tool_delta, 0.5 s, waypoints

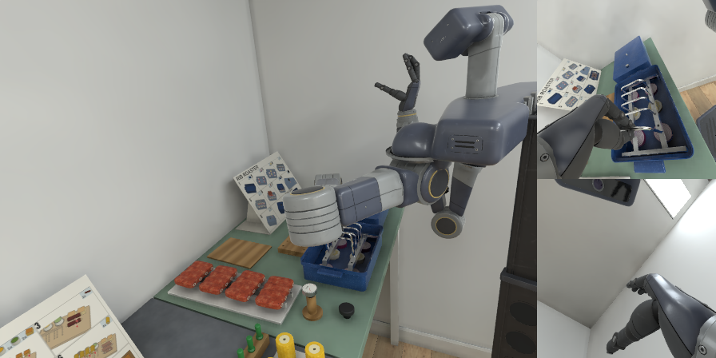R 398 64 1093, -54 -74 40, 66 -67 -34, 96, tips 15 -12 123, 21 106 124, 4 106 125, -13 107 122, -28 104 102. L 154 518 892, 0 100 0, -18 0 -98, 0, tips 14 -40 125, 23 -48 125, 6 -48 125, -11 -43 56, -22 -42 51. Base. Camera 694, -4 33 94, 99 13 0

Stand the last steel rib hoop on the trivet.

R500501499t500500500i500500500r500500500 L499493510500500496501t501490497i498503499m499503498r500500500l500500500 B500500500
